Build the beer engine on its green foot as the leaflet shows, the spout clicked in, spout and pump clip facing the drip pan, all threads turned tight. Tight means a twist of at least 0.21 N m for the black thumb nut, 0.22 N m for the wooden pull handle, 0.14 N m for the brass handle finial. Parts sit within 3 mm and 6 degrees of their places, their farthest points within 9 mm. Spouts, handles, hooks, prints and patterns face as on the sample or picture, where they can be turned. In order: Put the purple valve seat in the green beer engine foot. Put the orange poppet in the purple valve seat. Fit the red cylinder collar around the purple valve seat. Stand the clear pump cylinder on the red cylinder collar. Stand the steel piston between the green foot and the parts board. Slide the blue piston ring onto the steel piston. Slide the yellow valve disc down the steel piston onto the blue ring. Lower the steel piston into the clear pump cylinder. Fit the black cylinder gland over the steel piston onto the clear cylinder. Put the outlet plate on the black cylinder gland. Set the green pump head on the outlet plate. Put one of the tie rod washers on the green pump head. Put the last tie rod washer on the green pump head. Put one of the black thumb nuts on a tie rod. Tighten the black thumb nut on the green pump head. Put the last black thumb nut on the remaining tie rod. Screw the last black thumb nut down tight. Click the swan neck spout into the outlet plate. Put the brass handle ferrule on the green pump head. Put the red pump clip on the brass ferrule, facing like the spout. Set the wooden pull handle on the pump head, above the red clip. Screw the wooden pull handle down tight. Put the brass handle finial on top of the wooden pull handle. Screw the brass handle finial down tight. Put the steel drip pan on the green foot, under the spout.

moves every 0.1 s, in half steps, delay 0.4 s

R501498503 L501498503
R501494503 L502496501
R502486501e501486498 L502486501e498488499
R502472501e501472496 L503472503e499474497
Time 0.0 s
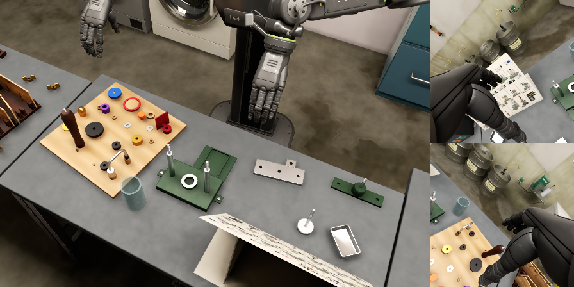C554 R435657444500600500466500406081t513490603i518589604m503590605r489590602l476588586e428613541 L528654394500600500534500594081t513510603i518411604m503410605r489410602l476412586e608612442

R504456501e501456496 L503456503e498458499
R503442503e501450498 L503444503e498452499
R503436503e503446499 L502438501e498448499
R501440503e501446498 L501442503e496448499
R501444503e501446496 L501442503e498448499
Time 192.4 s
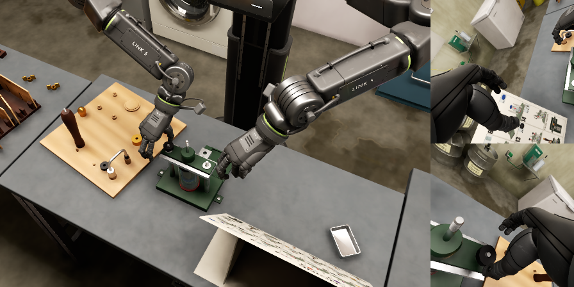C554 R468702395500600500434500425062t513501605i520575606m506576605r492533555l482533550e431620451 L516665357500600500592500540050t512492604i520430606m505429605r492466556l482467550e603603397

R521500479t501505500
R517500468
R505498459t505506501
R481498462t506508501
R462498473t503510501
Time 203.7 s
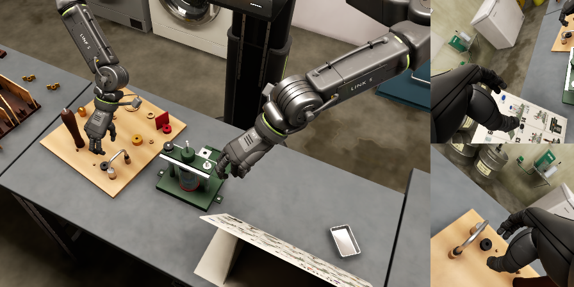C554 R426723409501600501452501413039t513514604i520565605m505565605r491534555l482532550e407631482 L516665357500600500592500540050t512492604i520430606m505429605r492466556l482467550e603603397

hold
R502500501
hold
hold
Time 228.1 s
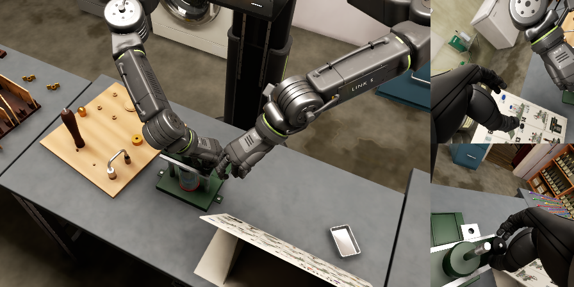C554 R499703385501600500597499524028t513519604i520560605m506559605r492534556l482533550e451640443 L516665357500600500592500540050t512492604i520430606m505429605r492466556l482467550e603602397

Ri499489497m500488496r500500497l501500498
Ri499489497m500488496l501500498
R501498504500514500500r500500498e487496500
R501498504499554502500t502525490r500500498l500500498
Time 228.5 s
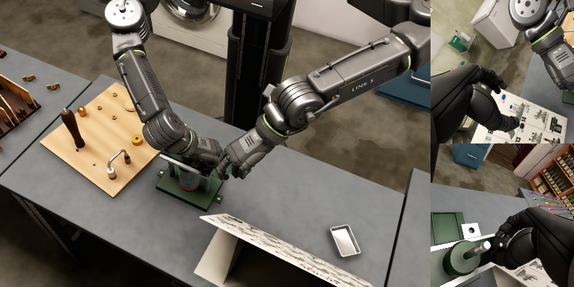C554 R499703385500600500597500524019t513524604i520555604m505556604r492534553l482533549e451640443 L516665357500600500592500540050t512492604i520430606m505429605r492466556l482467550e603603397

R499500504499596502500r500500498l500500498e417478530
R499498504498618499500
R499498502498620499500r499501498l500500498e442428517
R499498502497608497500
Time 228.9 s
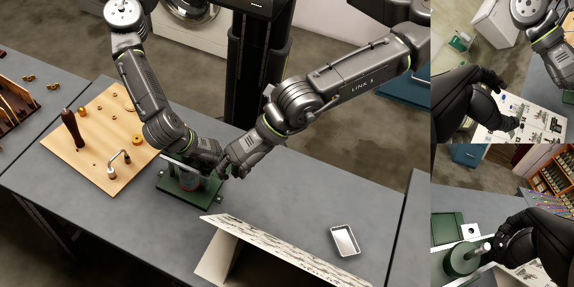C554 R500703385500600500598500519018t514524604i520554604m505555605r492533551l483533547e451640443 L516665357500600500592500540050t512492604i520430606m505429605r492466556l482467550e603603397

R499500502499594497500m499486494l500501499e502408488
R499500504499582496500e501454496 Le496498499
R497498501499566497500t507525490r500501499l500501499
R496498499499544497500
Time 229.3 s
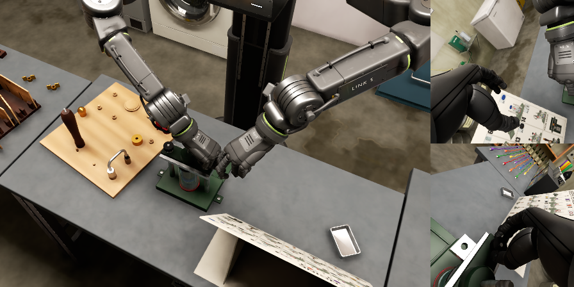C554 R500703385498600500589502455018t511524604i521554604m505557605r492534549l482533544e437633448 L516665357500600500592500540050t512492604i520430606m505429605r492466556l482467550e603603397

R496498499498522499500
Rt511525490r500501499l500501499
hold
hold
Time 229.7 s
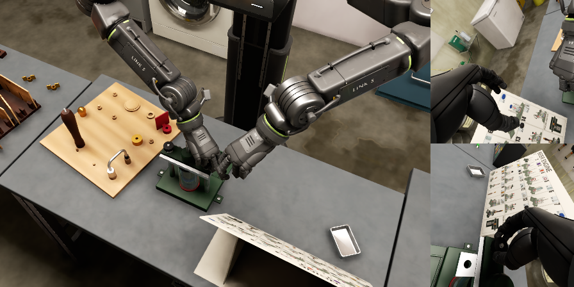C554 R500703385500600501560501420018t508525603i521553604m505557605r491535548l482534543e436623447 L517665357500600500592500540050t512492604i520430606m505429605r492466556l482467550e603603397

R496500501501546503500
R496498501500584500500t513534482i497486494m499480490
R496498501498582499500t513536480i496485493m499478489
R494496500496550499500i496484494
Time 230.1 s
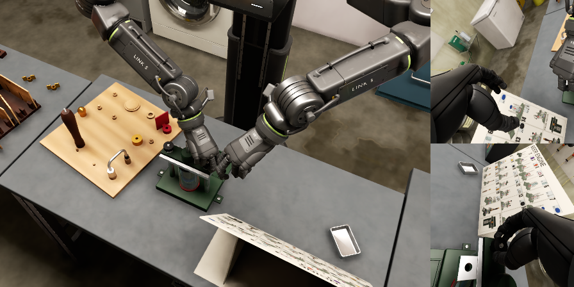C554 R500703385500600500556500417018t509525603i521553604m505558605r492536547l482535542e436624447 L516665357500600500592500540050t512492604i520430606m505429605r492466556l482467550e603603397

Rt514536480m496477489
Rt516536479
hold
Rt517537478
